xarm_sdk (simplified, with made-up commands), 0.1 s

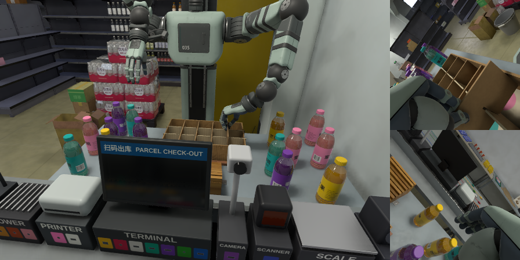R 472 -143 254, 0 0 -100, 100 0 0, 81, tips 13 -10 103, 18 89 104, 3 90 105, -11 90 102. L 426 171 54, -2 -14 -99, 17 98 -15, 0, tips 14 -35 104, 18 -44 106, 3 -43 104, -10 -41 102. Base. Camera 1199 130 468, -86 -10 -49, -12 99 0
right.set_servo_cartesian([471.6, -142.7, 254.0, 180.0, 0.0, 90.0])
right.set_gripper_position(850)
right.move_thumb(12.5, -10.3, 103.3)
right.move_index(17.8, 89.0, 104.3)
right.move_middle(3.3, 89.6, 105.3)
right.move_ring(-10.6, 89.9, 102.2)
left.set_servo_cartesian([426.5, 171.2, 53.8, -171.6, 0.0, 170.4])
left.set_gripper_position(0)
left.move_thumb(13.7, -35.1, 103.8)
left.move_index(18.3, -44.2, 105.9)
left.move_middle(3.1, -42.9, 104.5)
left.move_ring(-10.4, -40.9, 102.1)
base.move(0.0, 0.0, 0.0)

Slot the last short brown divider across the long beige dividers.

right.set_servo_cartesian([472.3, -142.4, 253.8, 180.0, 0.0, 90.0])
left.set_servo_cartesian([426.6, 172.0, 24.3, -171.6, 0.0, 170.3])
left.move_thumb(17.4, -72.8, 77.0)
left.move_index(14.6, -17.8, 90.6)
left.move_middle(3.4, -36.8, 101.5)
left.move_ring(-9.5, -36.4, 100.0)
